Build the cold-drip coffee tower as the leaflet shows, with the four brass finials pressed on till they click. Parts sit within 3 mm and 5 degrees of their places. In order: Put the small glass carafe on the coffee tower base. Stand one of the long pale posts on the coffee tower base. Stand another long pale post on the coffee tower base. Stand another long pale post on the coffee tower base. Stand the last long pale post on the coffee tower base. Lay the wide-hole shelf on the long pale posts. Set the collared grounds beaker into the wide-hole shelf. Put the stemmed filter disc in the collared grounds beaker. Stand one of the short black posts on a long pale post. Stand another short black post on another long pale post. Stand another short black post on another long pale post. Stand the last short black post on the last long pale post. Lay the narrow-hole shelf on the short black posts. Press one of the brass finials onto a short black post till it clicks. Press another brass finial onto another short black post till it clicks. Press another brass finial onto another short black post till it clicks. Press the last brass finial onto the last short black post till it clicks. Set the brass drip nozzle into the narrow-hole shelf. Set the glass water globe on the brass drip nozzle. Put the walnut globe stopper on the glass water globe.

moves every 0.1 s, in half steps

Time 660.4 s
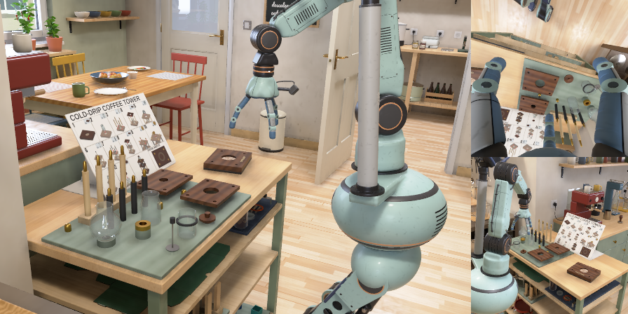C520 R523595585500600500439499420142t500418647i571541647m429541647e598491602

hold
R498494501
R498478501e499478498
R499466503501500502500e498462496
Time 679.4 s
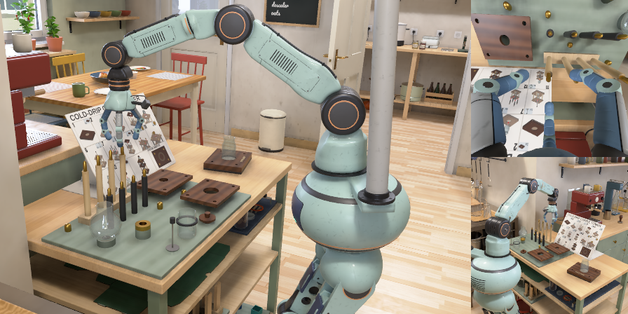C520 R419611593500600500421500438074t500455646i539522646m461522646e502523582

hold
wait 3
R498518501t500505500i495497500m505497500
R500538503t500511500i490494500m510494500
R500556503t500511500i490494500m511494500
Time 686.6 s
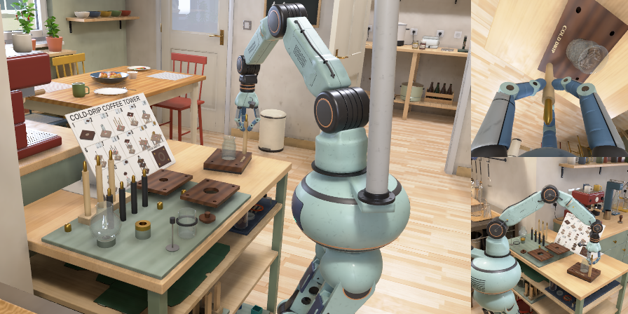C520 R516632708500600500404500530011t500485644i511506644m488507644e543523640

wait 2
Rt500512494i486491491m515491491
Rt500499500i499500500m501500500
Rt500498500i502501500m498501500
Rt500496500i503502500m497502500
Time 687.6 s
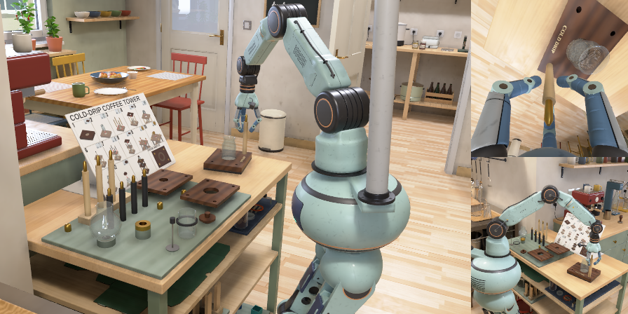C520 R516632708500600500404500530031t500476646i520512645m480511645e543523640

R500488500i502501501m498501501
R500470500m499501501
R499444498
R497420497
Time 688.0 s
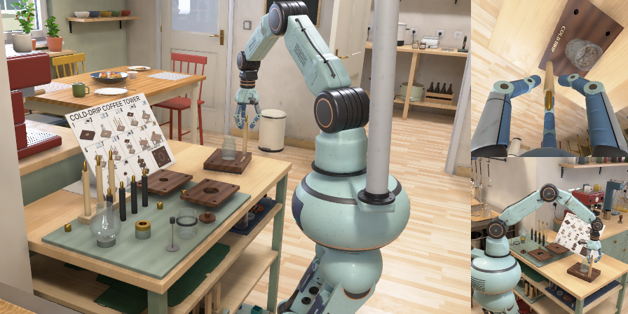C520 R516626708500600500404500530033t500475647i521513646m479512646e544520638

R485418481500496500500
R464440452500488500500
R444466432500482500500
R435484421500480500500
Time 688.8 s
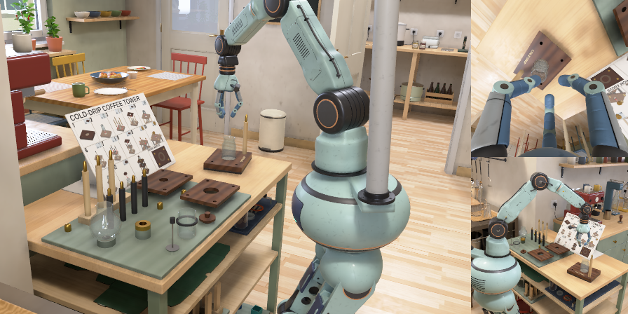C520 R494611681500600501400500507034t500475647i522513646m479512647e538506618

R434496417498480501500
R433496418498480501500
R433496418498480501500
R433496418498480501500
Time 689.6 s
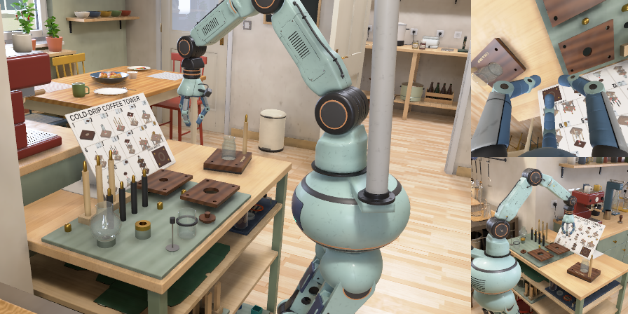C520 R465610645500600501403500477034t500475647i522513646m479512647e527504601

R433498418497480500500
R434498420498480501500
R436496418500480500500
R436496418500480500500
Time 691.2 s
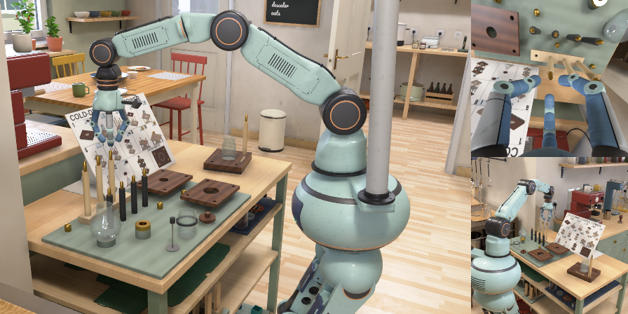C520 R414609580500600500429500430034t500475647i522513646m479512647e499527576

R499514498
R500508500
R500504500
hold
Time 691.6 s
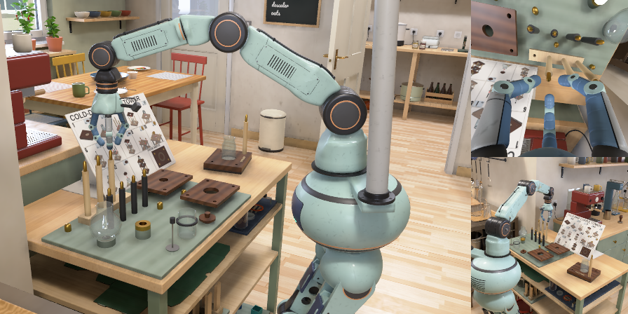C520 R413611580500600500429500429034t500475647i522513646m479512647e498528576

hold
hold
hold
R500518503
R500538503
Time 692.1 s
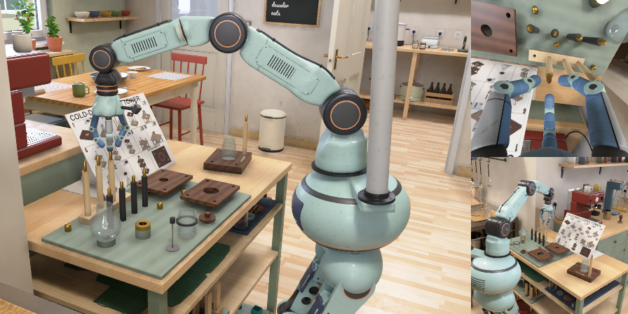C520 R414614581500600500429500429034t500475647i522513646m479512647e498528576

R501556502
R500562500
R500560500
R500548500
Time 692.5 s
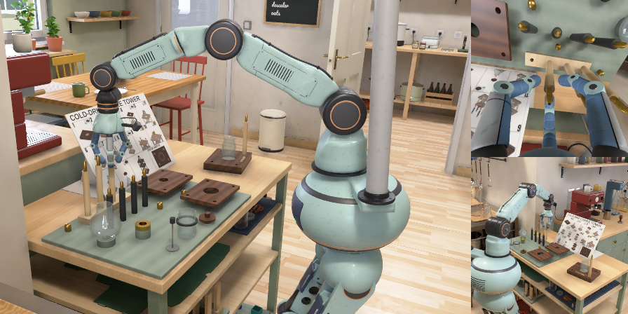C520 R413626581500600500429500429034t500475647i522513646m479512647e495533577

R500536500
R500524500
R500510500
hold
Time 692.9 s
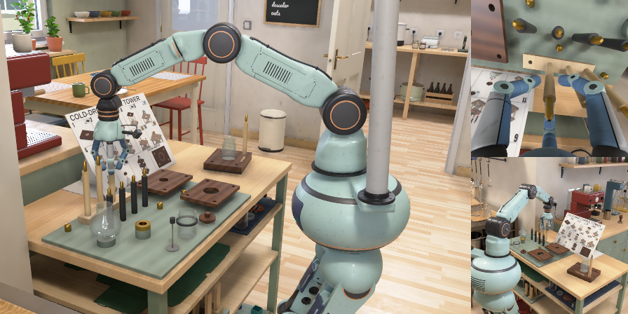C520 R414631581500600500429500429034t500475647i522513646m479512647e494535577

R500500500
hold
Rt500506500i495497500m505497500
Rt500512500i490494500m510494500
Rt500512500i490494500m510494500
Rt500504498i495497498m505497498
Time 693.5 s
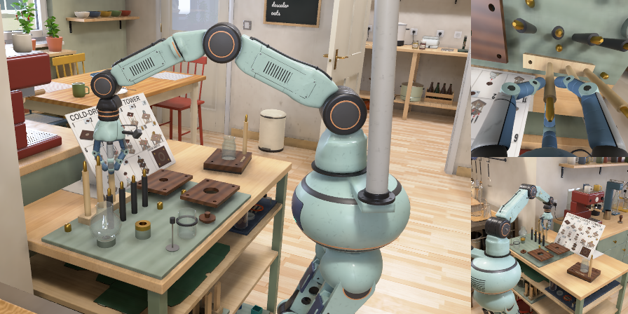C520 R413631581500600500429500429016t500485647i514508647m486508647e494535577

Rt500511494i485491491m515491491
Rt500520487i475485481m525485481
R500498500t500524485i471483477m529484477
R500480500t500524485i470483477m530484477
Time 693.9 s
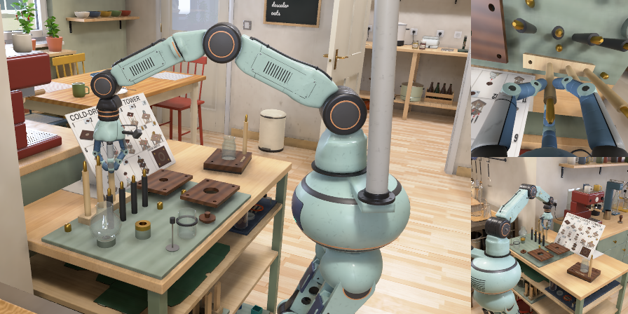C520 R413631581500600500429500429011t500487645i512507645m488506645e494535577

R503462503500502500500
R515448521500506500500i471483477m530484477
R530448546500508500500
R540462568500512500500
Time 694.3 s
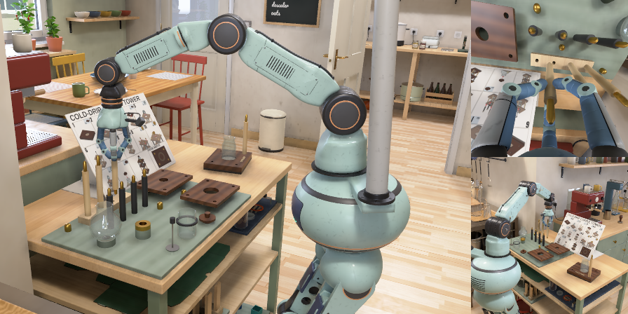C520 R416621585499600500427500432011t500487645i512507645m488507645e498528579

R548480584502516499500
R554490588500518497500
R554492588499518498500
R555494589500518500500
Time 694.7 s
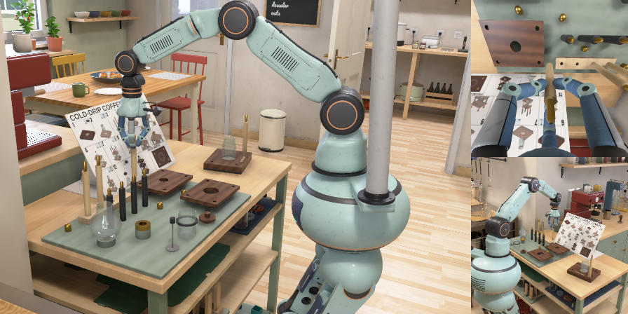C520 R428618604500600500419500442011t500487645i512507645m488507645e506520587

R554496591502518499500
R554498588502518499500
R552500589500518500500
R553500586500518500500
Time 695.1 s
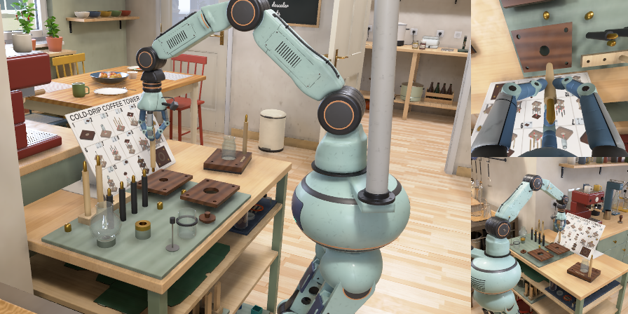C520 R439617624499600500411499454011t500487645i512507645m488507645e512515596

R554500588502518499500
R551498587502518499500
R551500587502518499500
R554502588500518500500
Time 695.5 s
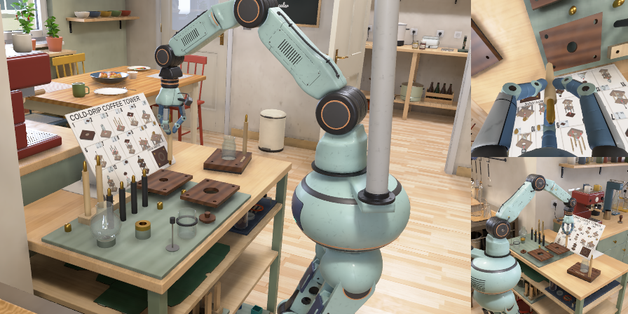C520 R451617643500600500406500466011t500487645i512507645m488507645e517514604

R554504588500518500500
R554504588502518499500
R553502586502518499500
R551502587500518500500i471482477
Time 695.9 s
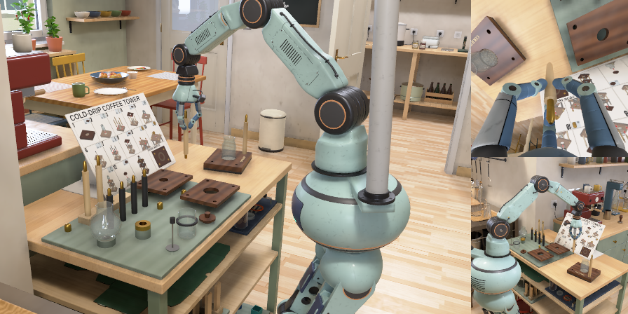C520 R462618663500600500402500479011t500487645i512507645m488507645e522515613

R552504589500518500500
R552504589502518499500
R555504589502518499500
R553504586502518499500
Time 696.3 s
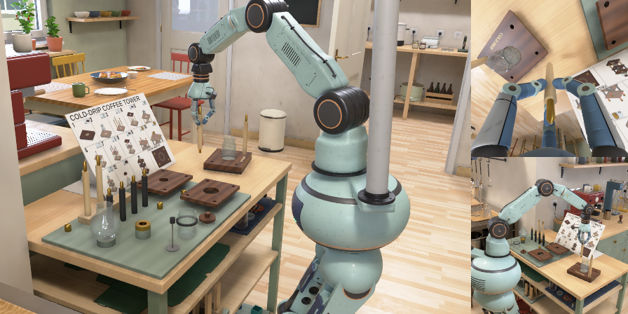C520 R474619682500600500400500493011t500487645i512507645m488507645e526519623

R554502588500518500500
R552502589500518500500
R551504587502518499500
R546504578503516500500
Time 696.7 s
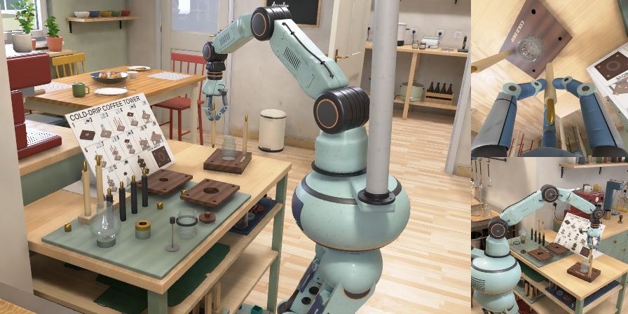C520 R485619702500600499400500507011t500487645i512507645m488507645e530526634

R542506567503514500500
R532512551500510500500
R521522535500506500500
R510522518
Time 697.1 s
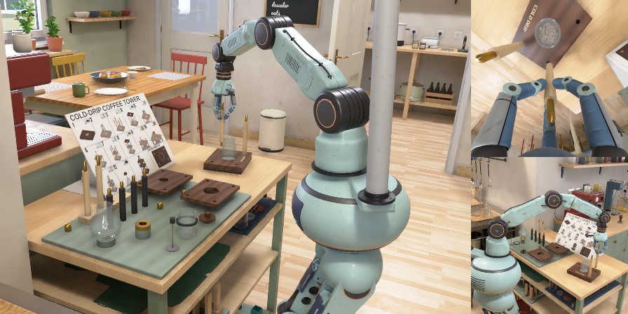C520 R492622713500600499401500515011t500487645i512507645m488507645e533533642

R501518504
R499510498
hold
hold
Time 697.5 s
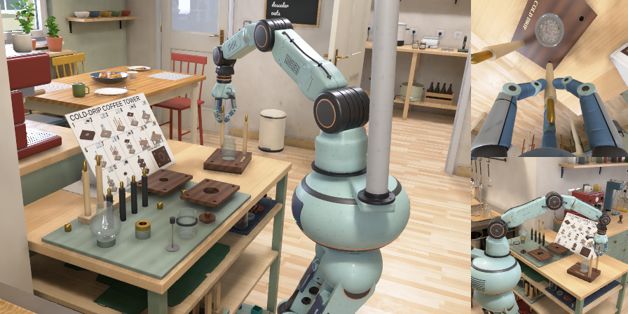C520 R493625714500600500401500515011t500487645i512507645m488507645e533534642

R500500500
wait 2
R500506500500502500500
R500514500
R500516500
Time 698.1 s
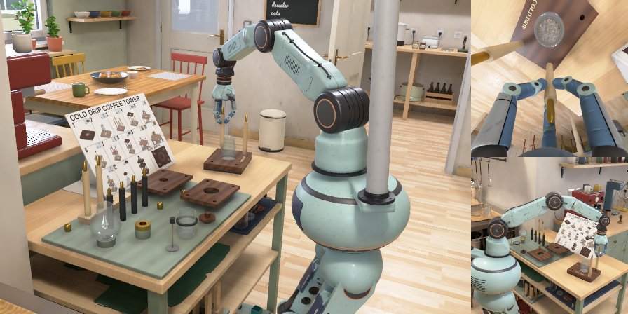C520 R493627714500600500401500516011t500487645i512507645m488507645e533535643

R500514500
R500514500
R502516499
R503516500i471481476m530485477
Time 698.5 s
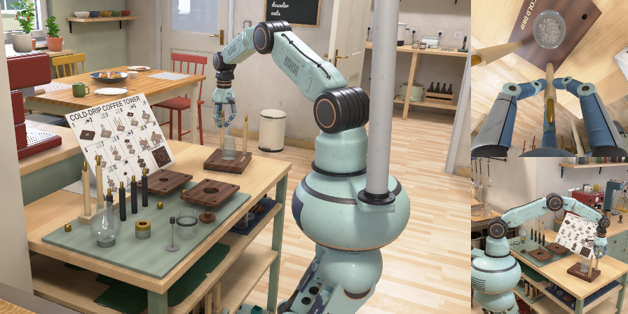C520 R493630714500600500401500516011t500487645i512507645m488507645e533536643

R501514502
R500508500
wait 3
Rt500512494i484490490m517492490
Rt500499500i499500500m501500500
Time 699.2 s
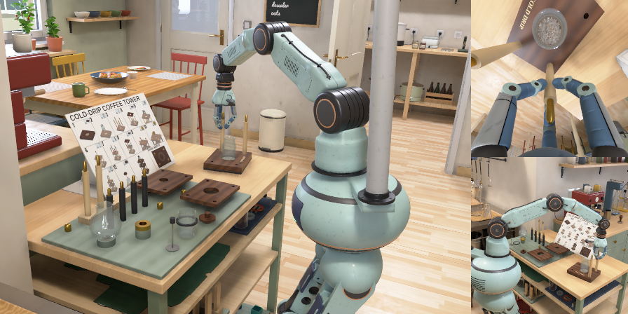C520 R493632714500600500401500516011t500487645i513507645m488507645e533537643

Rt500498500i502501500m498501500
Rt500496500i503502500m497502500
Rt500492500i507504500m493504500
Rt500491501i508505501m492505501
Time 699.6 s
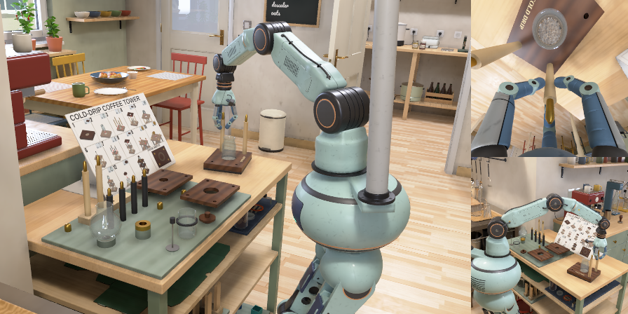C520 R493632714500600500401500516021t500482645i517509646m484509645e533537643

Ri505503501m494504501
hold
R500490500
R500468500
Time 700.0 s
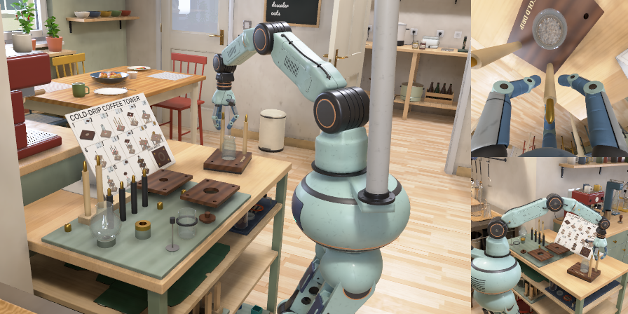C520 R493631714500600500401500516033t500475646i522512647m478512646e533537643

R500440500
R499416498
R488416479500496500500
R470440447500488500500
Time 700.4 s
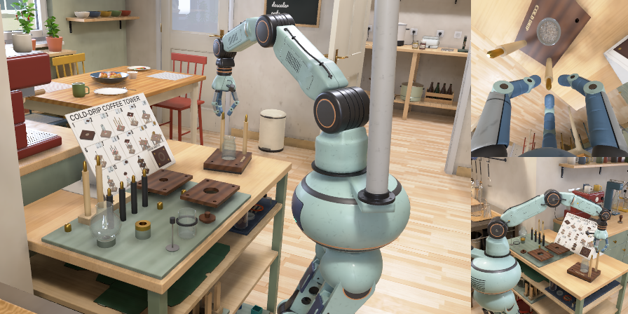C520 R492615712500600500401500515034t500475646i522512647m478513646e534529639

R454466422499484498500
R448484411499482498500
R444494406500480500500
R444498404500480500500
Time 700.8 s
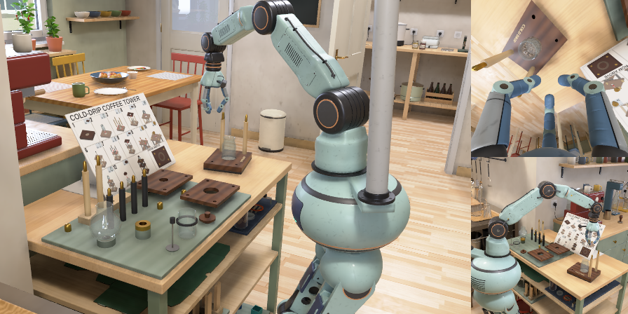C520 R481611694500600501400500501034t500475646i522512647m478513646e530519628

R444496404499480498500
R445496405497482500500
R444498406498482501500
R444498406498480501500
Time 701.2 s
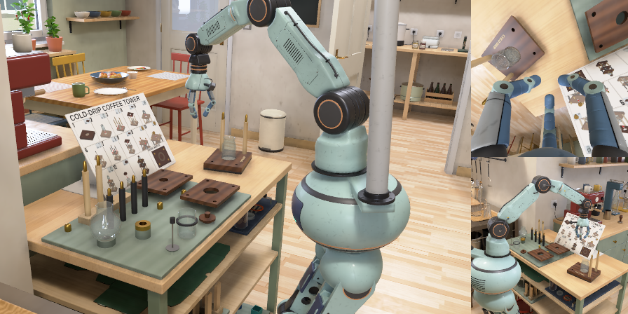C520 R469610673500600501401500487034t500475646i522512647m478513646e526513616

R445496405498480501500
R447498407500482500500
R444496406500482500500
R444498406497480500500
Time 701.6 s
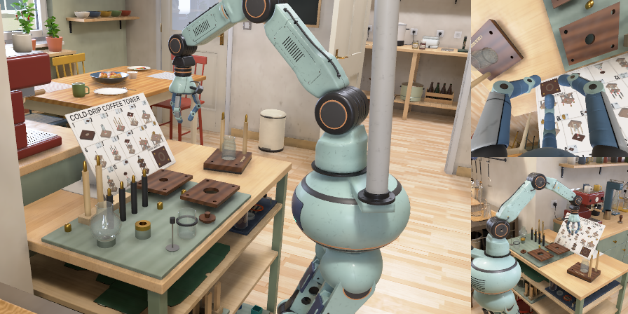C520 R457609652500600501404500473034t500475646i522512647m478513646e522510606

R444498406497480500500
R445498408500482500500
R444496406500480500500
R443496405498480501500
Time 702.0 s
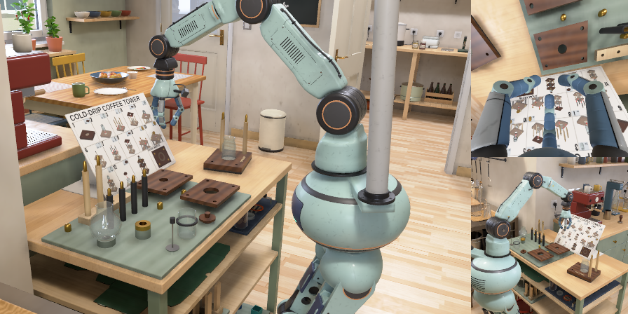C520 R445609631501600501409501458034t500475646i522512647m478513646e517511597

R445498408498482501500
R444498406498482501500
R445498408498480501500
R444498406500480500500
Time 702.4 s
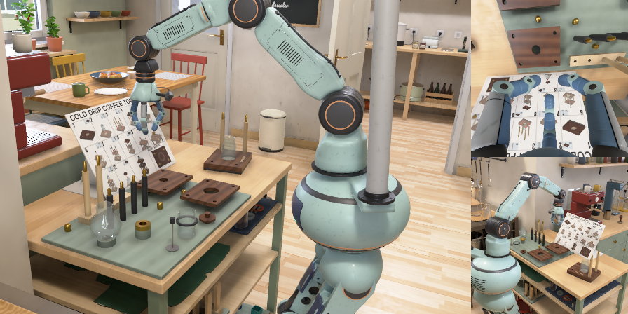C520 R433608611500600500416500446034t500475646i522512647m478513646e511514589

R445498405500482500500
R445496408498482501500
R445498408498480501500
R444498406498480501500
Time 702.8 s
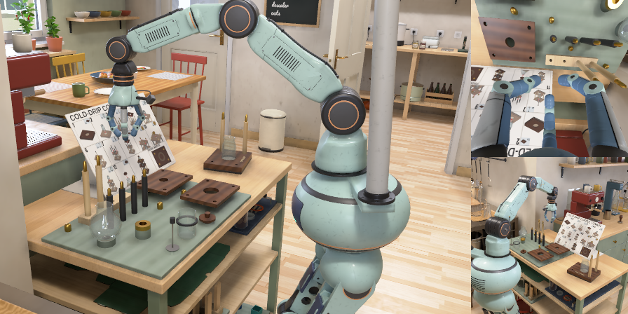C520 R421607590500600500425500434034t500475646i522512647m478513646e504520580

R446498409500482500500
R450498417500484500500
R459502431498486501500
R467508447498488501500
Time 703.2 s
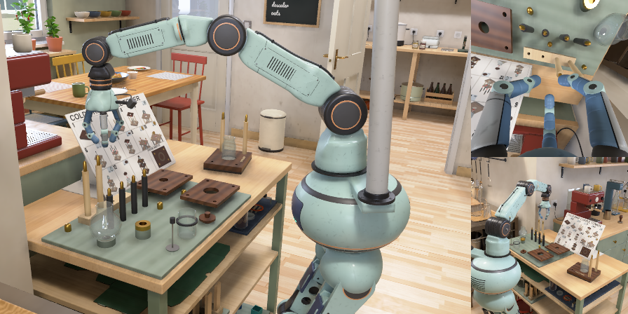C520 R410607572500600500433501425034t500475646i522512647m478513646e496531572

R481514467
R490518485
R499514498
R500510503
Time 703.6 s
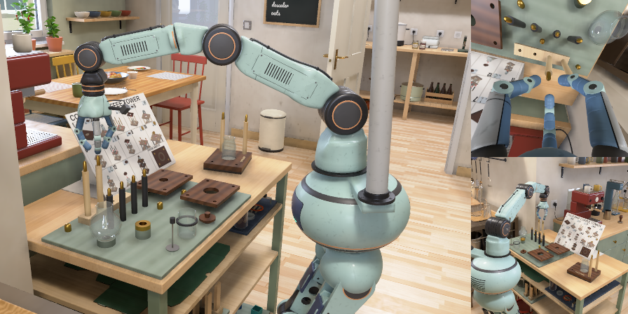C520 R408610567500600500436500424034t500475646i522512647m478513646e494536570

hold
R500500500500498500500
R500500500
hold
